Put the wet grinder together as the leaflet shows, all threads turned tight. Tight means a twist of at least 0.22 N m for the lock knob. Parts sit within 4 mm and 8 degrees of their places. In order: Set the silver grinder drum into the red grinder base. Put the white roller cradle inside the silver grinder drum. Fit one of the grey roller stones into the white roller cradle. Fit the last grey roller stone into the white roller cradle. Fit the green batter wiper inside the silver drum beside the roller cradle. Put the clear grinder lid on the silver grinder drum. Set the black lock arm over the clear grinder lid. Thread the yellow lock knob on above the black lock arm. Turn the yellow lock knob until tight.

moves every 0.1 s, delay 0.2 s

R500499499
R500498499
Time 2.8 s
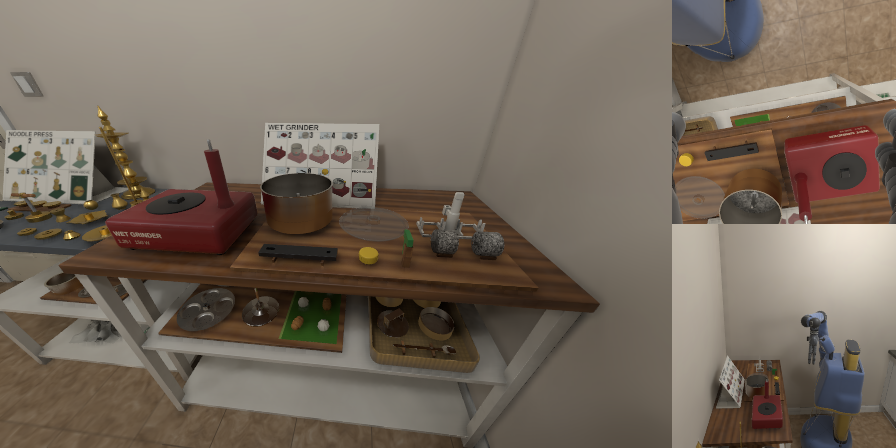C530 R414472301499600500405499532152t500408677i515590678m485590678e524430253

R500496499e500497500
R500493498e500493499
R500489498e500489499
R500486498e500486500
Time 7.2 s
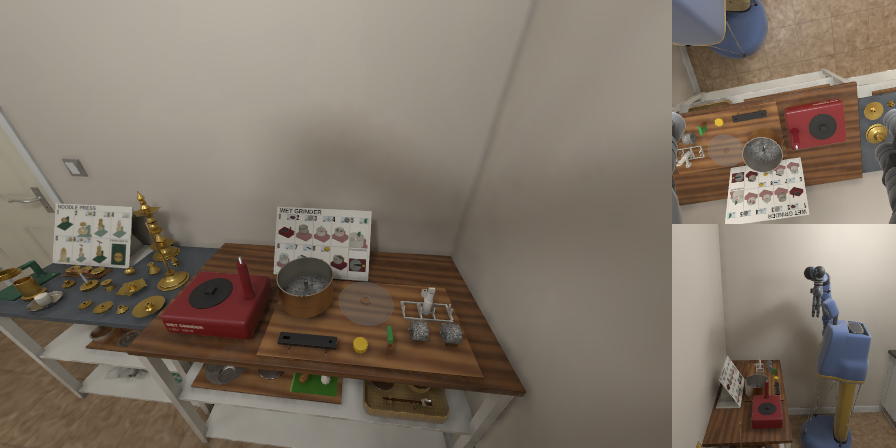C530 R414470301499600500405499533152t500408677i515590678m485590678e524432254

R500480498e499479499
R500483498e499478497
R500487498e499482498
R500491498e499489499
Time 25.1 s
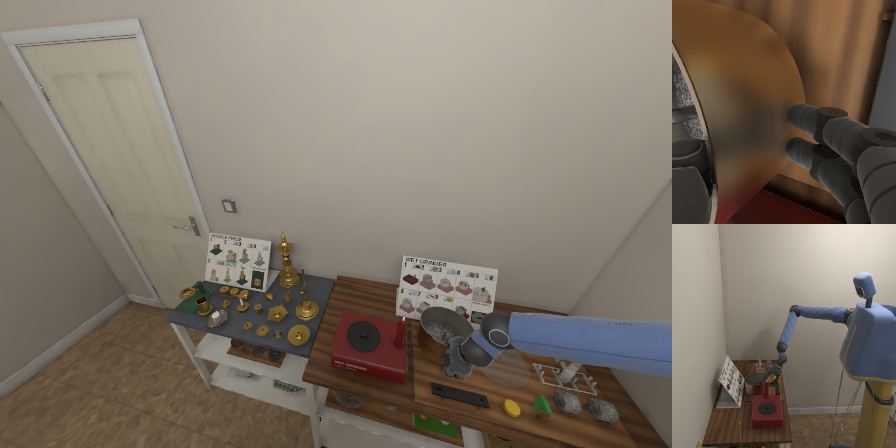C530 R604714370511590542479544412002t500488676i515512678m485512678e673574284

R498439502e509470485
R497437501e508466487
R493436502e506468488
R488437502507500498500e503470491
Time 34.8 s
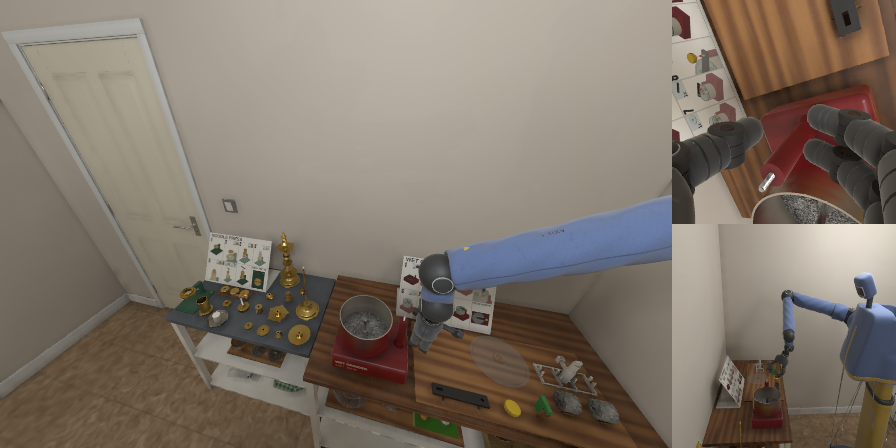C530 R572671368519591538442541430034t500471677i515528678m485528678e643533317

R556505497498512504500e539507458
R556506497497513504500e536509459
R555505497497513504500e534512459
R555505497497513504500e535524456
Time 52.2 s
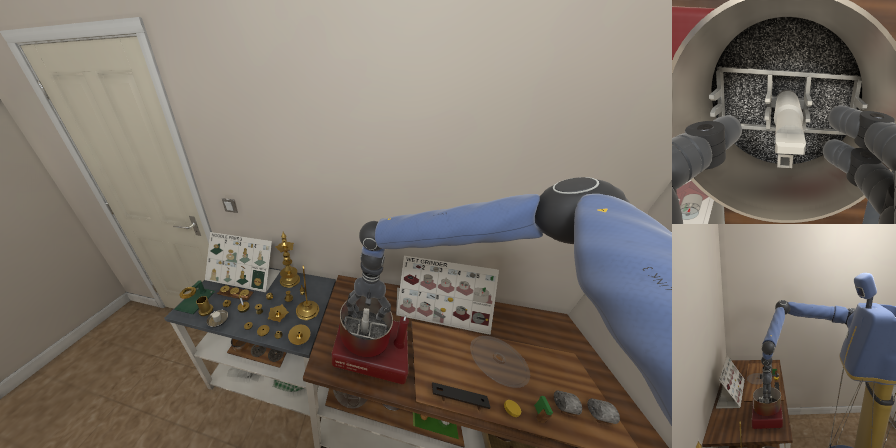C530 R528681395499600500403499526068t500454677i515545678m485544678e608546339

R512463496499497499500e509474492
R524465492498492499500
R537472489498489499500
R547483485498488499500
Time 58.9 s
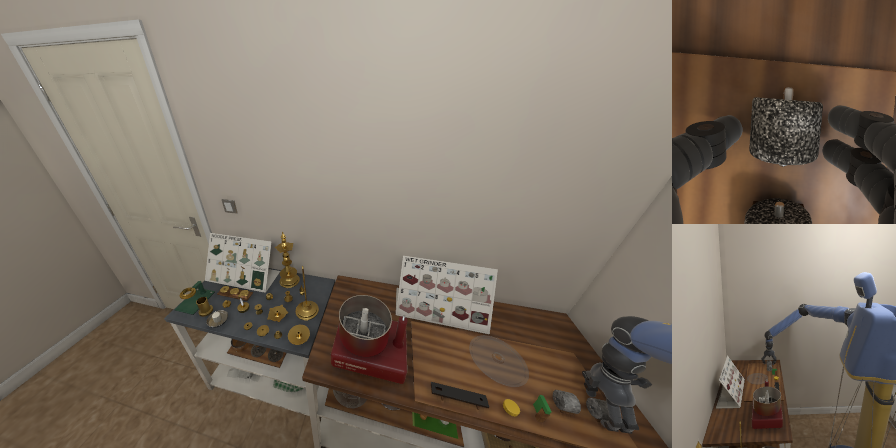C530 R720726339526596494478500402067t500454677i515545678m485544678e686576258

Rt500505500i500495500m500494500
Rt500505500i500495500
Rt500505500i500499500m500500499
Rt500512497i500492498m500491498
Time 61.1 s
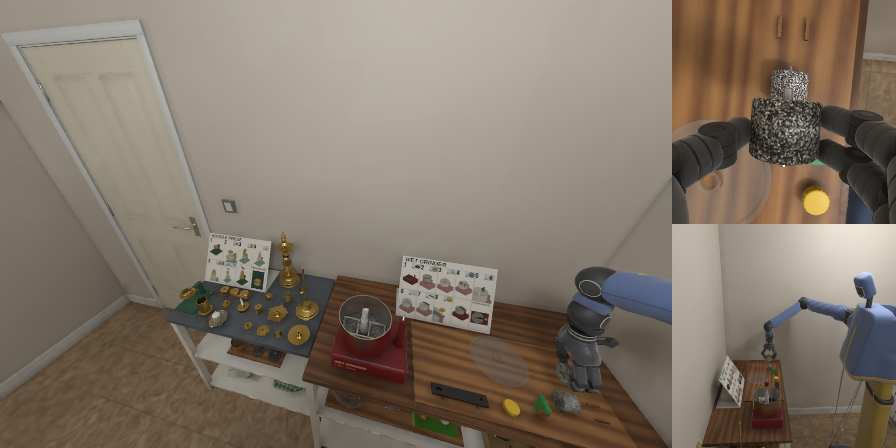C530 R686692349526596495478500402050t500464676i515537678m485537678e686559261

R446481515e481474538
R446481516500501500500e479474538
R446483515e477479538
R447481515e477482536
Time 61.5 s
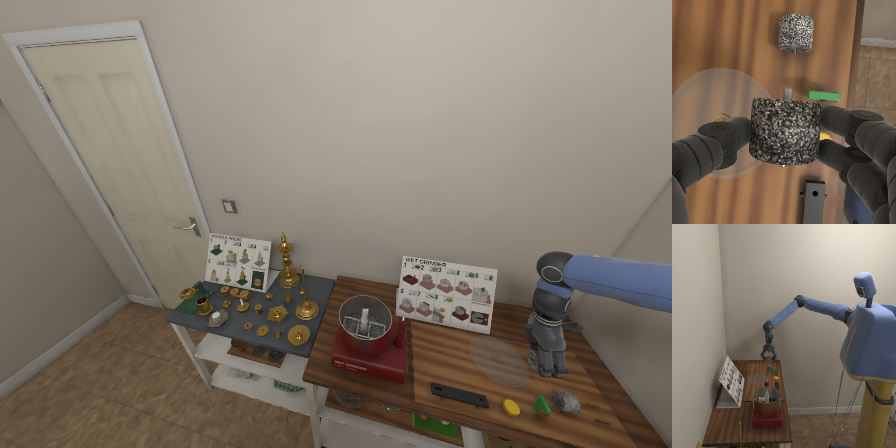C530 R661684356526596495478500402050t500464676i515536678m485537678e679552274

R446482515e473481538
R447482515e471477537
R446481516e470482536
R446481516e470487534
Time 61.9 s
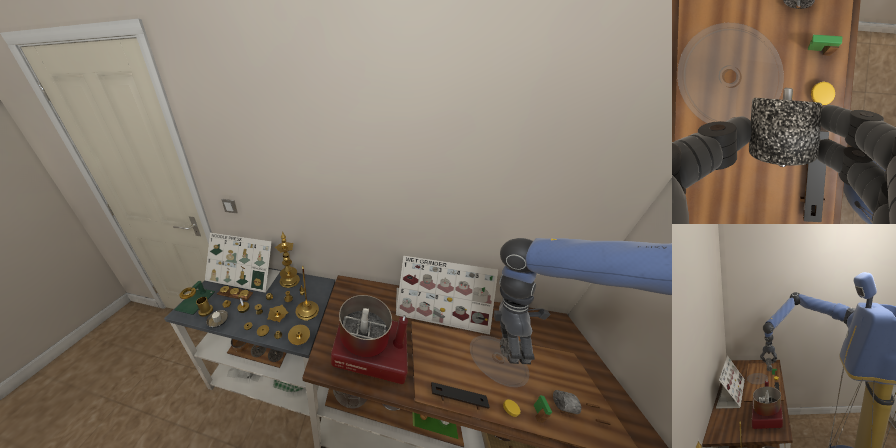C530 R639677362526596494477500403050t500464676i515536678m485537678e670543289

R446482515e465480535
R447482516e464481534
R446482516e459477534
R446482515e457476532
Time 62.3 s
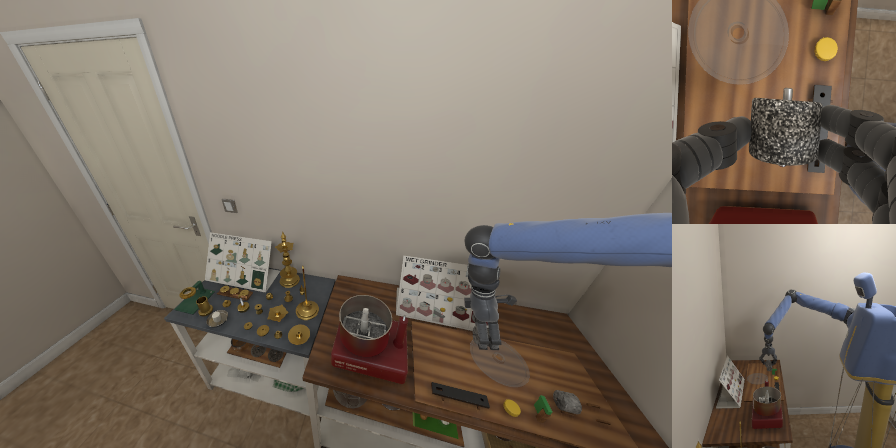C530 R617670369526596494477500403050t500464676i515536678m485537678e656533304

R446481515500501500500e459481529
R446483515e463493527
R446484516e457488527
R446485516e451482526
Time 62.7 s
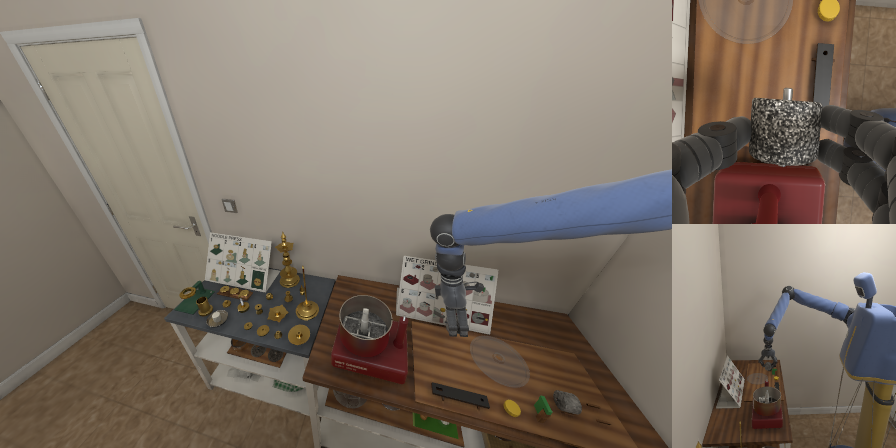C530 R595664375526596494477500403050t500464676i515536678m485537678e639524317

R445486516e453487524
R445488516e457497523
R445492516e458504523
R445497515e458508522
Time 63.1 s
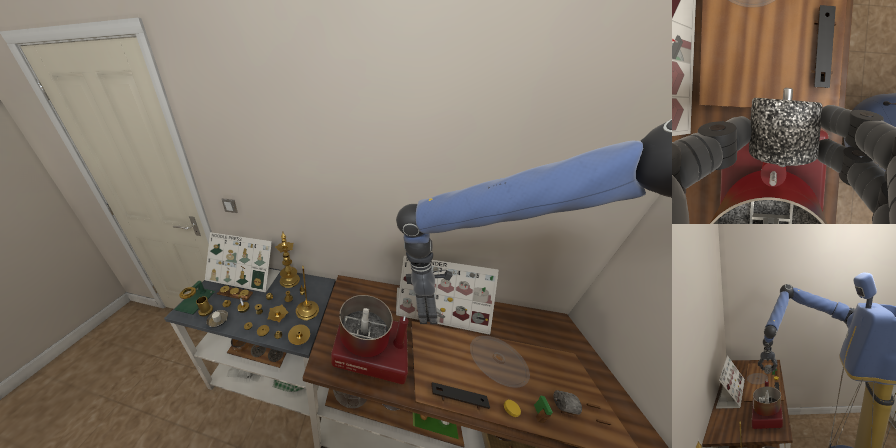C530 R573658382526596494477500403050t500464676i515536678m485537678e620518327

R445503515e456513522
R451513514e459519521
R458522512e463525520
R472529507e475527515
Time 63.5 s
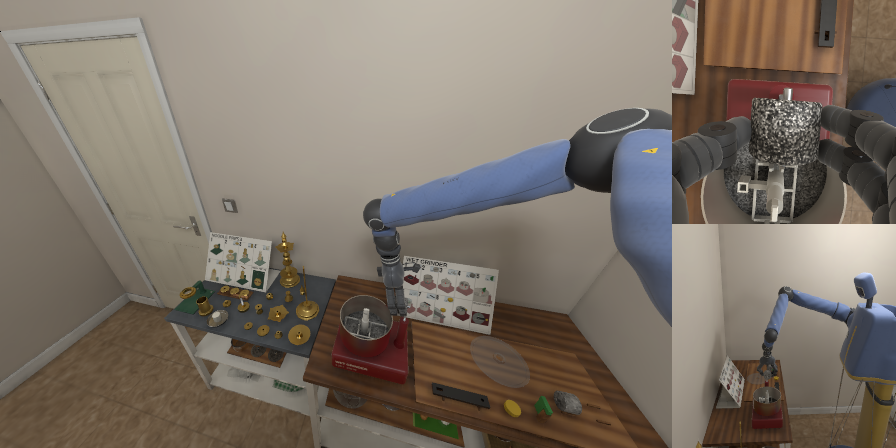C530 R551658388525596493477500403050t500464676i515536678m485537678e602520336

R486527503501500500500
R496517499
R499504499
hold
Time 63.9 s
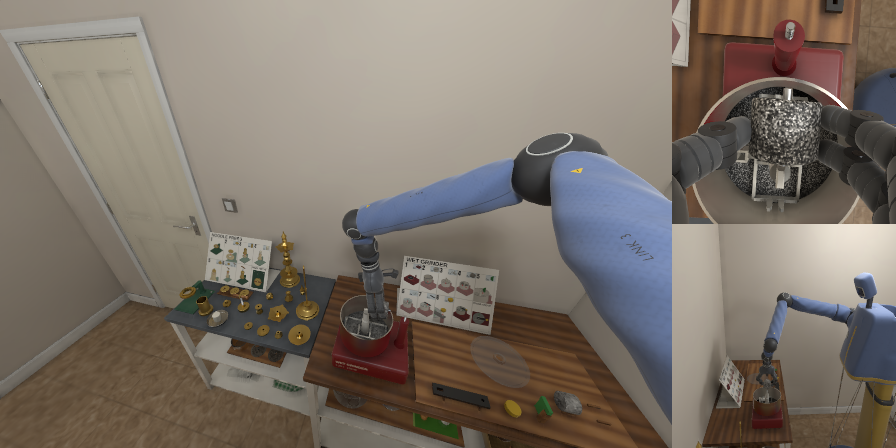C530 R539669391526596493477499403050t500464676i515536678m485537678e591529342

hold
R498510500
R498523500
R498532499
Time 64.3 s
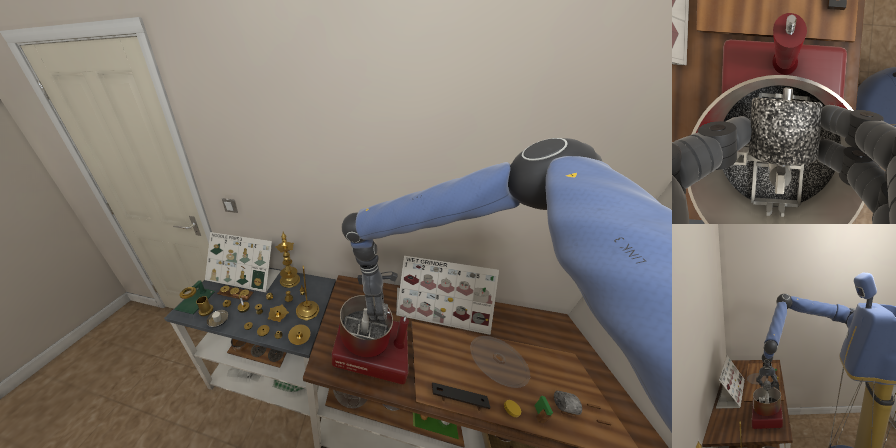C530 R538671392525597494477500403050t500464676i515536678m485537678e591530343

R498532500500501500500
R499530499
R499526498e492521505
R499519499
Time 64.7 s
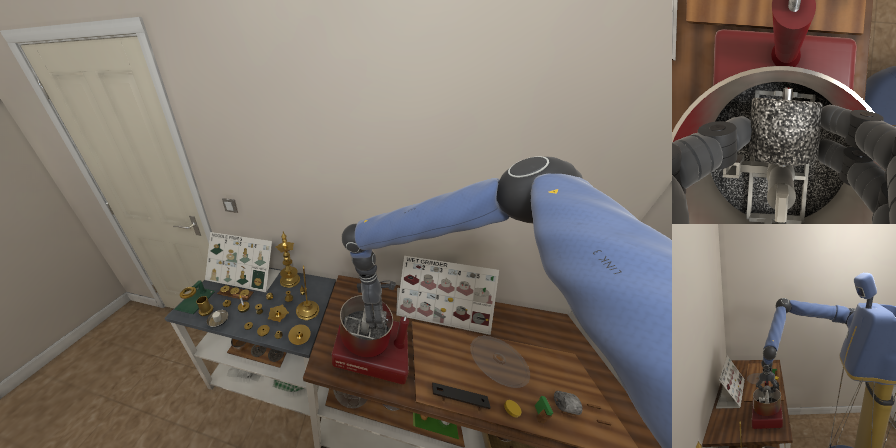C530 R538683392525597493476500403050t500464676i515536678m485537678e589539345

R498513499
R499510499
R498509499
R498509499
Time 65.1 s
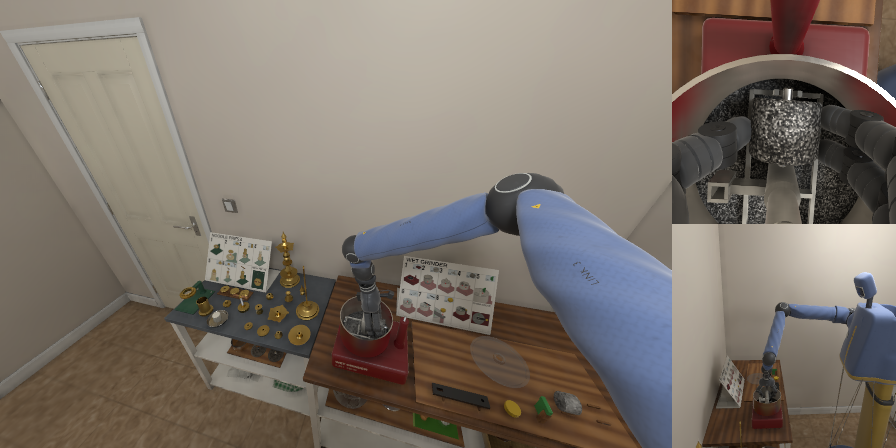C530 R538693392525596493475500403050t500464676i515536678m485537678e588546346

R498508499
hold
hold
hold
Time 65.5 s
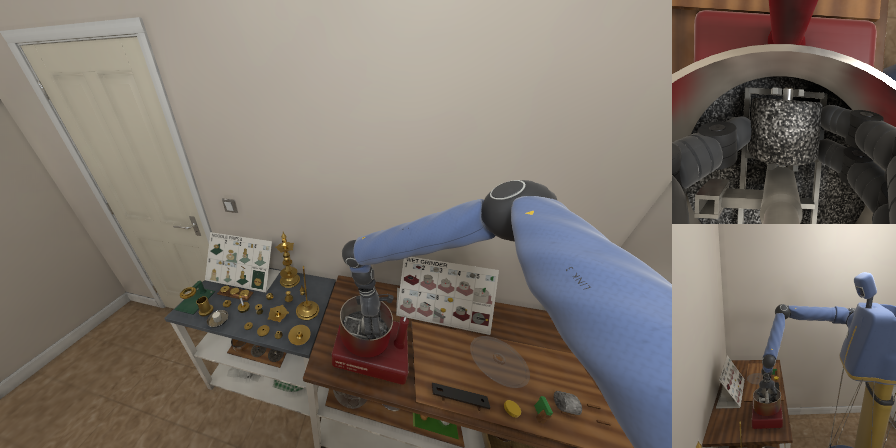C530 R538698391525597493476499403050t500464676i515536678m485537678e587550346

hold
R499499500t500517495i500487497m500486497
Rt500499500i500499500m500499500
R499498499t500499500i500501500m500501500
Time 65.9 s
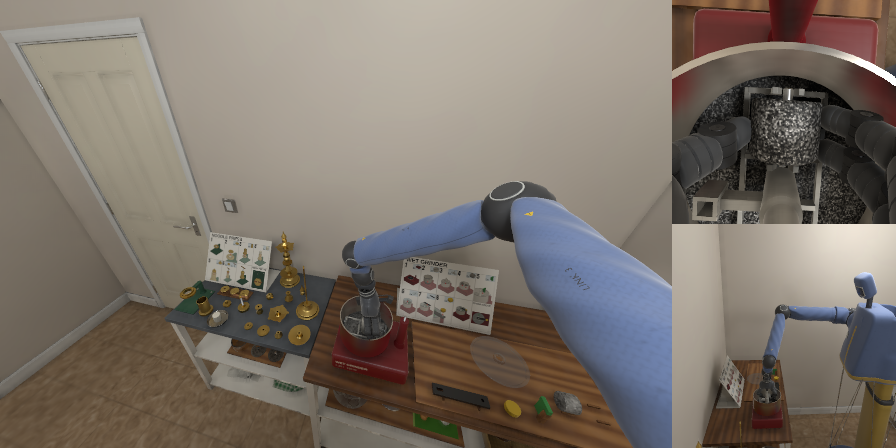C530 R538698392525597493476500403050t500464676i515537678m485537678e587550346

Rt500498500i500503500m500503500
Rt500498500i500504500m500504500
Rt500495500i500505500m500505500
Rt500495500i500503500m500503500
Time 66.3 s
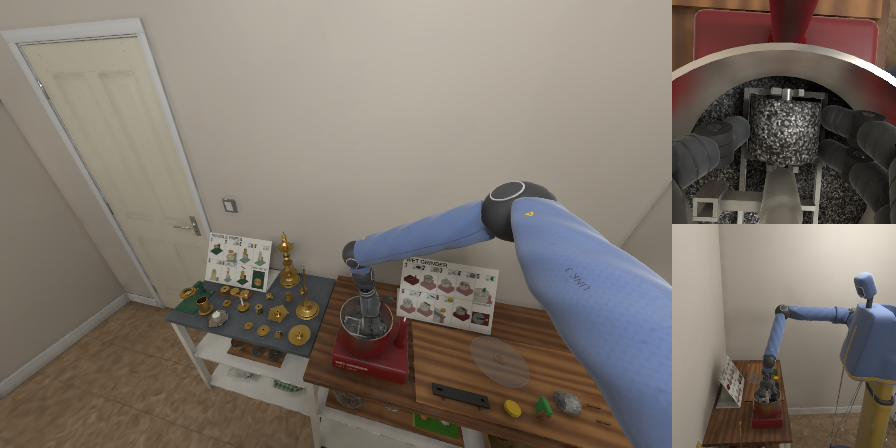C530 R538698392525597493476500403055t500461677i515538678m485539678e587550346

Rm500501500
hold
hold
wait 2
R498498499
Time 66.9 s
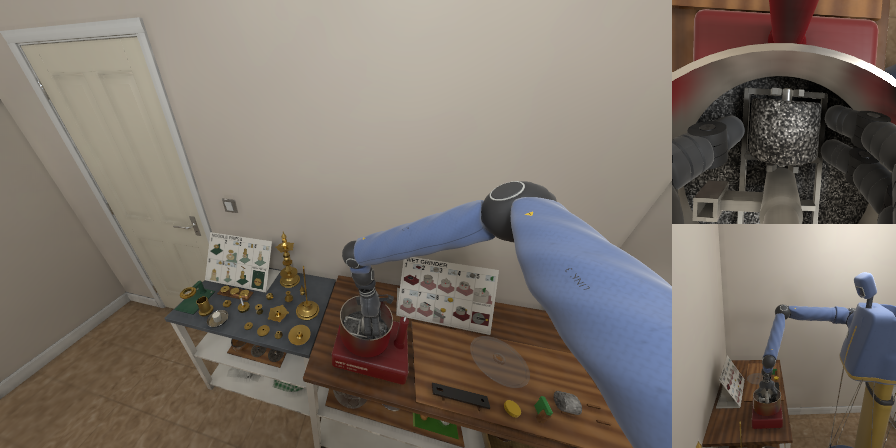C530 R538698392525597493476500403064t500456677i515542678m485543678e587550346

hold
R499493500
R499485500
R499476500
R499470499
R499466498500500499500e500477497
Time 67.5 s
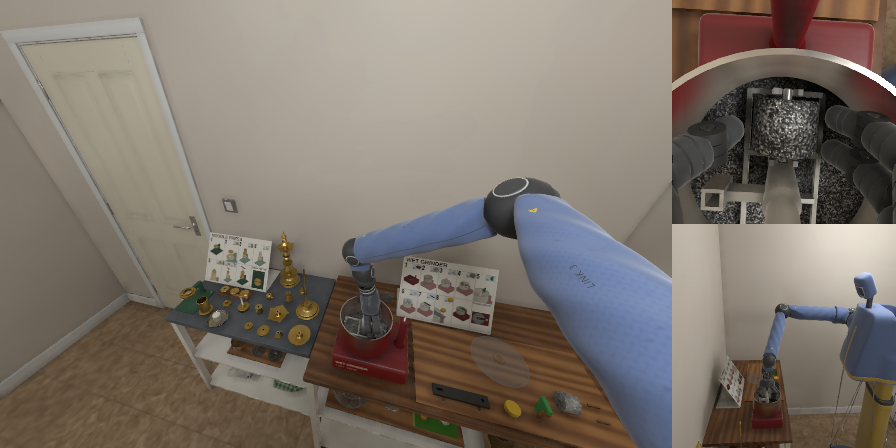C530 R538694392525597494476500403064t500456677i515542678m485543678e588548346

R499463499
R502463498
R508464497500500501500
R521470493500500502500
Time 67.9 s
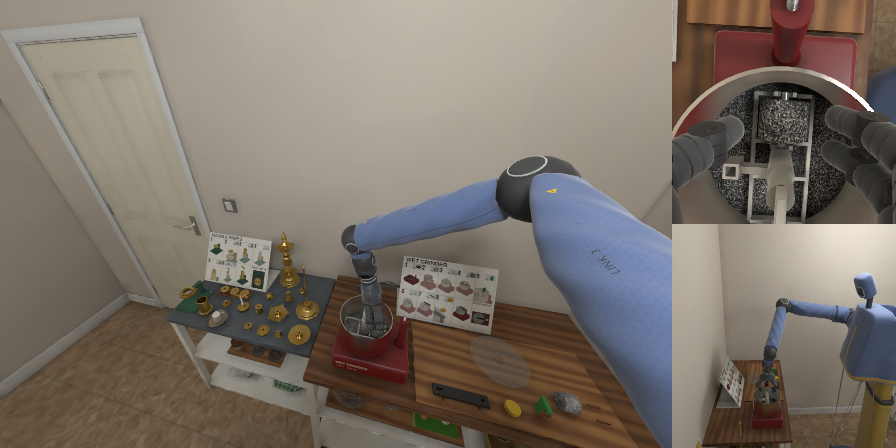C530 R538681392526596494476501403064t500456677i515542678m485543678e589538344

R538480488500500503500
R550490483500500504500e554488477
R554499481501500505500
R553504482501500505500
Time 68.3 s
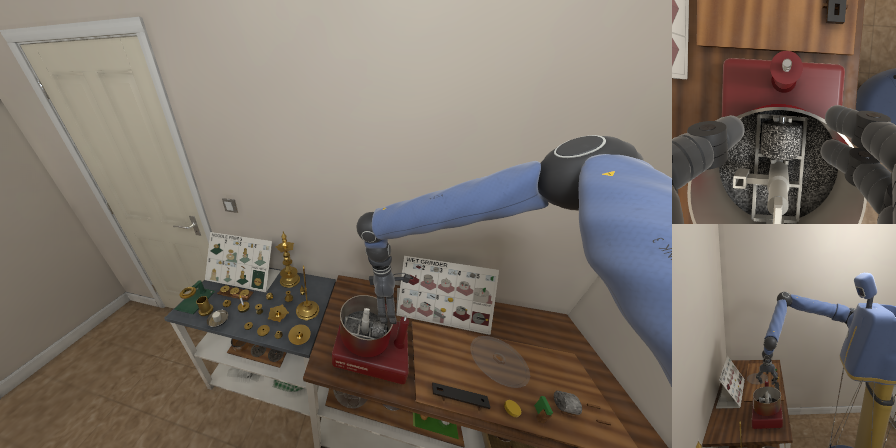C530 R550669388523597495476500403064t500456677i515542678m485543678e602529339

R553508482501500505500
R552510482501500505500e553506469
R552510482501500505500e551506467
R551510482501500505500e549507465
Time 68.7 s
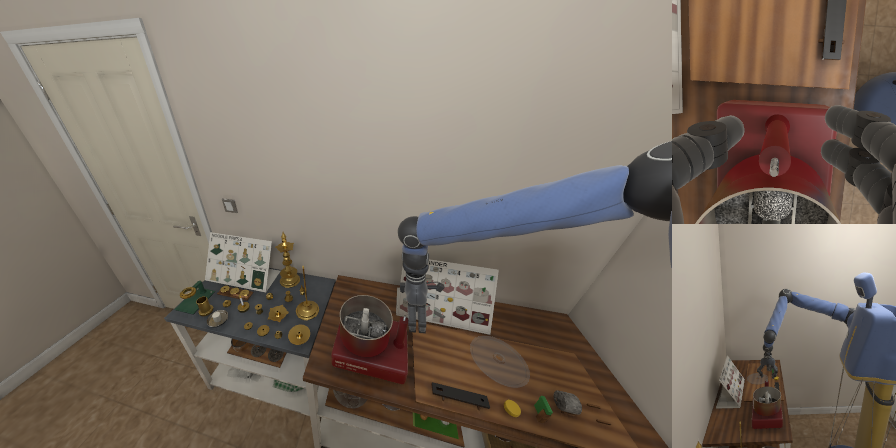C530 R572672382515599497476500403064t500456677i515542678m485543678e625528328

R552511482501500505500e548510463
R552511483501500505500e545510462
R552510482501500505500e542510461
R552510482501500504500e540511460
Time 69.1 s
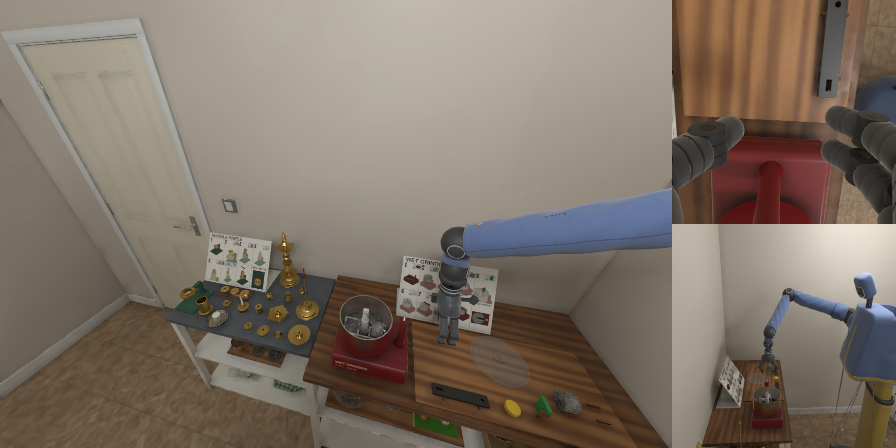C530 R594677375508600498476500403064t500456677i515542678m485543678e646530313

R552511482502500504500e538513459
R551511483502500505500
R551510483502500505500e539528452
R552510483501500505500e539540449
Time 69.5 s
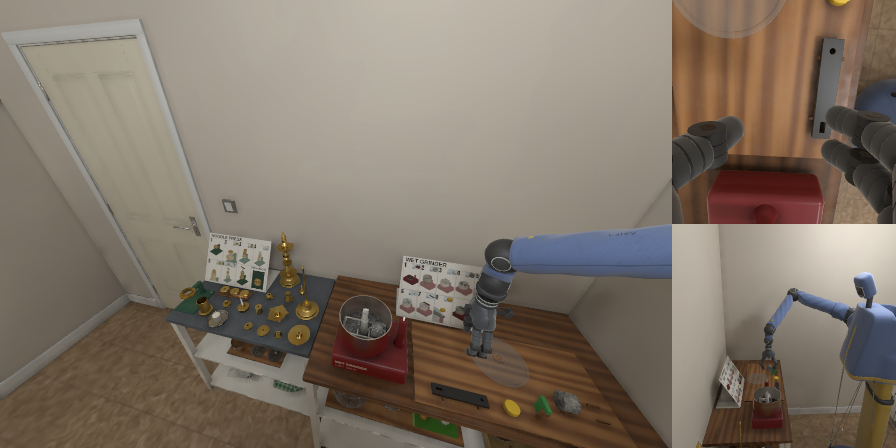C530 R616682368501600500477500403064t500456677i515542678m485543678e663533296

R552511482501500505500e536542447
R553511483502500504500e528535452
R552511482502500504500
R551510483501500504500
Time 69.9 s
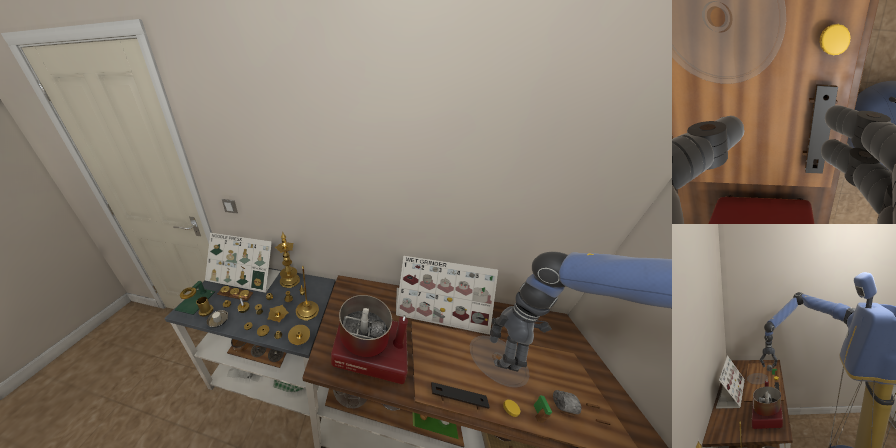C530 R638687362494600501477500403064t500456677i515542678m485543678e678546276

R551510483501500505500
R551510483502500505500
R553510483502500504500e510517472
R553511483502500504500e509519476
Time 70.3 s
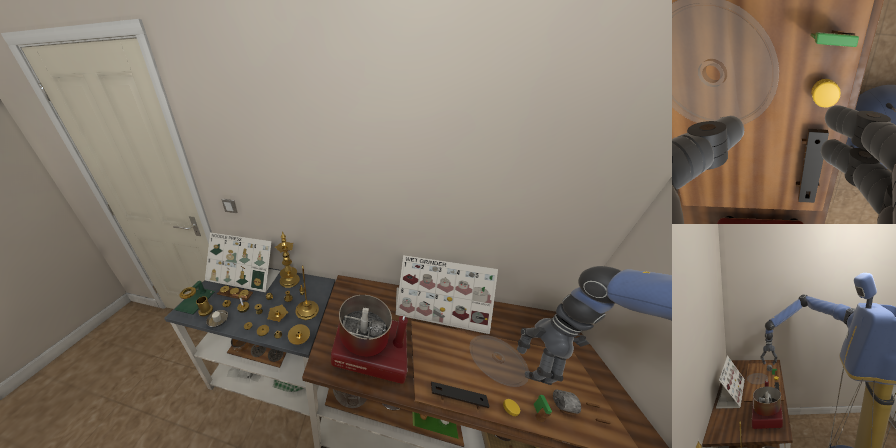C530 R661692355487599503477500403064t500456677i515542678m485543678e686553260

R552512483502500504500
R549514483501500504500
R546516485501500504500
R538520487501500503500
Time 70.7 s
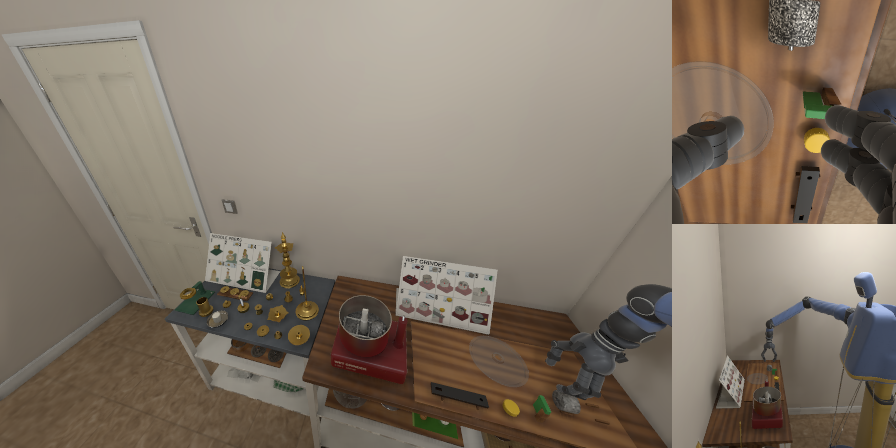C530 R683698349480598505477501403064t500456677i515542678m485543678e690559249

R526523491501500502500
R513519494501500501500
R504508497
hold
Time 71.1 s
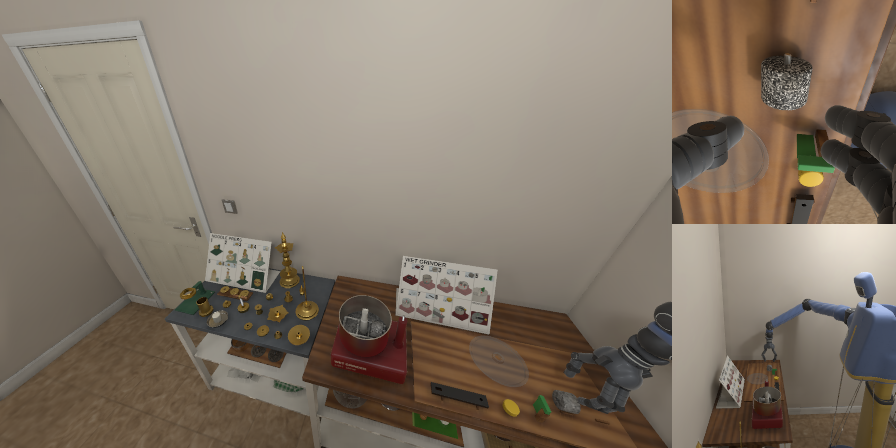C530 R697706345475597506478500403064t500456677i515542678m485543678e690565248

hold
hold
R500511500t500497500i500503500m500502500
R500524500500501500500
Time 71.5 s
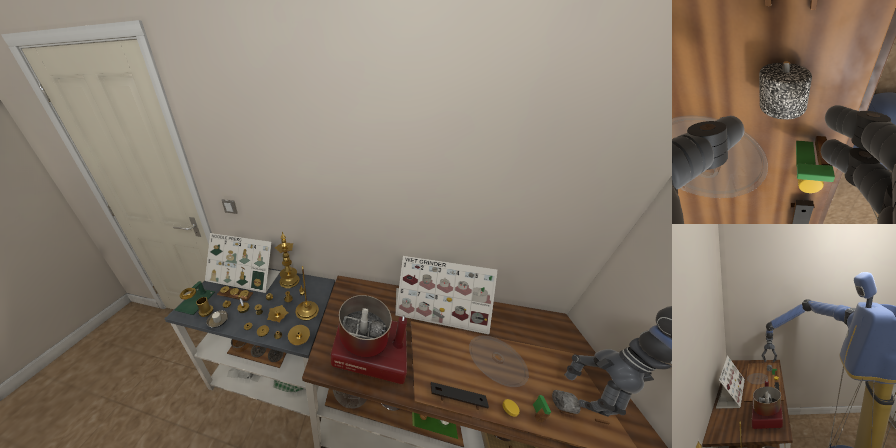C530 R698708344475597506478501403064t500456677i515542678m485543678e690566248

R499530500t500498500e494517518
R499527500500501499500e495517517
R498521499m500501500e496516514
R498516498
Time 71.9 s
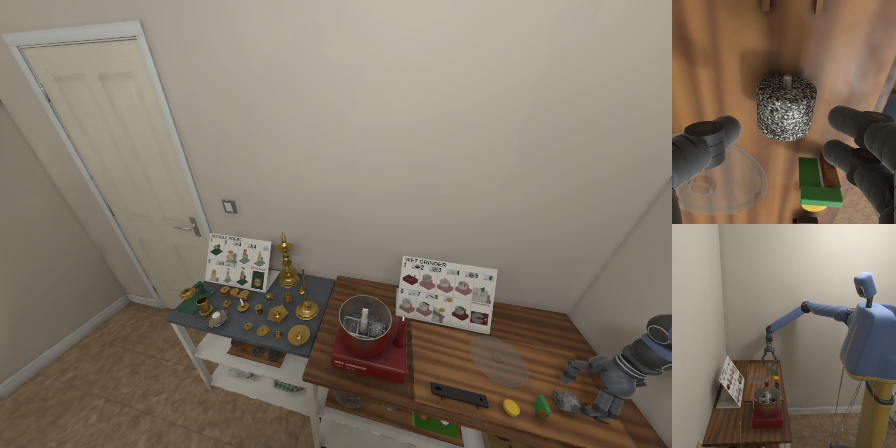C530 R698718344475597506477500403068t500454677i515545678m485544678e688570251

R498511500
R499509499500500500500
R499504500
hold
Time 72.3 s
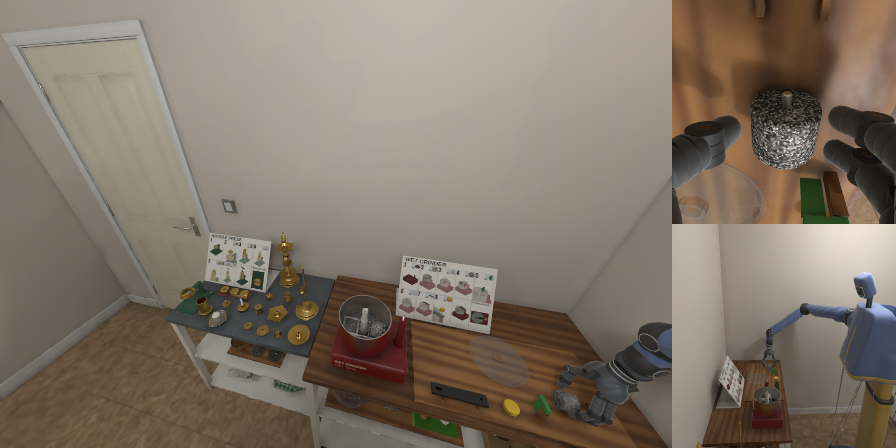C530 R698725344475597506476500403068t500454677i515545678m485545678e687574254

hold
hold
Rt500505500i500495500m500495500
hold
Rt500505500m500495500
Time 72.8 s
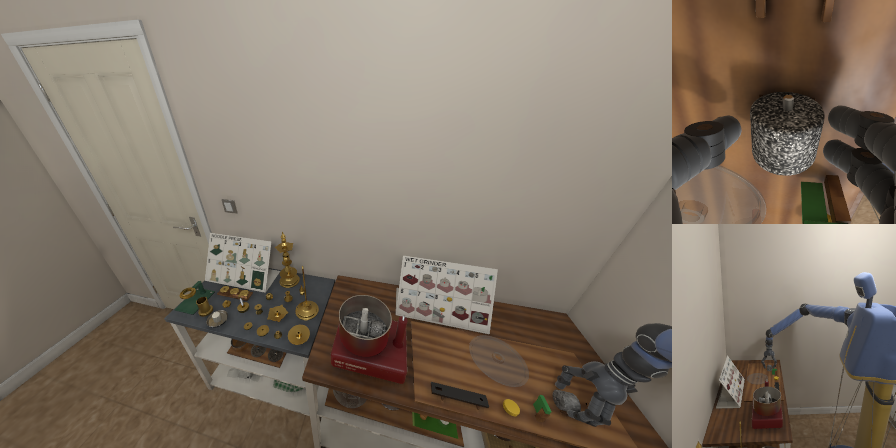C530 R699726344475597506476500403068t500454677i515545678m485545678e687575255

Rt500505500i500495500m500495500
Rt500505500i500495500m500495500
Rt500505500i500500501m500495500
Rt500505500i500501500m500501500
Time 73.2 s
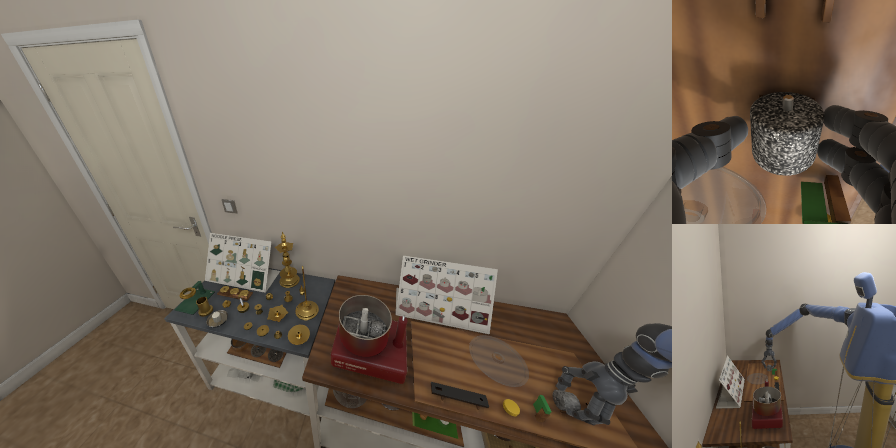C530 R699726344475597506476500403057t500460677i515540678m485539678e687575255

Rt500506499i500495499m500495499
Rt500517495i500484496m500485496
Rt500528490i500475493m500475493
R499494499t500531489i500473493m500474493
R499486499t500531489i500473493m500473493
